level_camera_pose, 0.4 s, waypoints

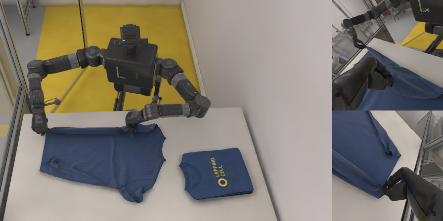R -532 1593 1179, -3 96 28, 10 28 -95, 0, tips 15 40 124, 21 54 126, 5 50 125, -13 47 122, -28 49 110. L -55 1523 1191, 3 99 9, 95 0 -32, 0, tips 15 -38 125, 21 -50 126, 2 -48 125, -12 -47 122, -28 -49 109. Base. Camera 2465, 6 76 65, 100 -8 0
R367898545497596528510528405000t500500500i500500500m500500500r500500500l500500500 L486881548503599509595500468000t500500500i500500500m500500500r500500500l500500500 B500500500

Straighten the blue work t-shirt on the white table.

R367901541496594532510533406000t504533483i498478490m500491495 L487889537501600502594500466000t505462481i497521489m503509494l500499500
